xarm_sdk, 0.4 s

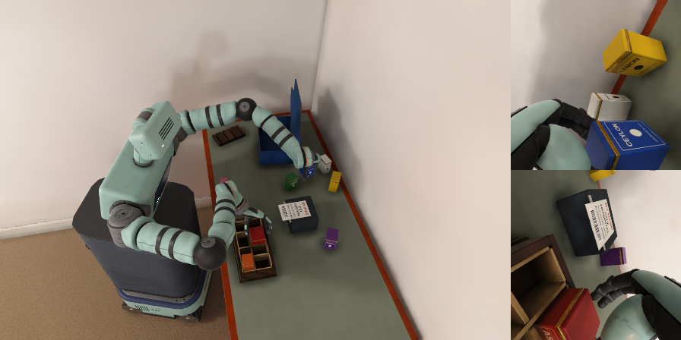R 514 -77 851, 14 -47 -87, 96 29 0, 62, tips 12 2 105, 20 76 105, 6 77 105. L 683 290 860, -28 43 -86, -83 -56 0, 42, tips 13 -11 105, 20 -66 106, 5 -65 105. Base. Camera 609 -734 1956, -10 65 -75, 99 15 0
right.set_servo_cartesian([513.6, -76.9, 851.3, -179.8, 29.4, 107.2])
right.set_gripper_position(657)
right.move_thumb(12.3, 1.5, 104.5)
right.move_index(20.4, 76.3, 105.4)
right.move_middle(5.7, 76.6, 105.3)
left.set_servo_cartesian([683.5, 289.6, 859.8, -179.7, 30.7, -55.8])
left.set_gripper_position(444)
left.move_thumb(13.4, -10.7, 104.5)
left.move_index(19.7, -65.6, 105.5)
left.move_middle(5.1, -65.1, 105.1)
base.move(0.0, 0.0, 0.0)

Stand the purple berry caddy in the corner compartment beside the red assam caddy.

right.set_servo_cartesian([529.4, -74.1, 903.6, -179.9, 30.8, 116.8])
right.set_gripper_position(738)
right.move_thumb(13.1, -1.9, 104.5)
right.move_index(19.6, 80.6, 105.4)
right.move_middle(5.7, 81.1, 105.3)
left.set_servo_cartesian([664.3, 229.1, 915.0, -178.0, 30.7, -68.7])
left.set_gripper_position(288)
left.move_thumb(13.4, -31.7, 100.6)
left.move_index(19.0, -56.3, 104.4)
left.move_middle(5.3, -53.3, 101.4)
base.move(-0.1, -0.1, 0.0)
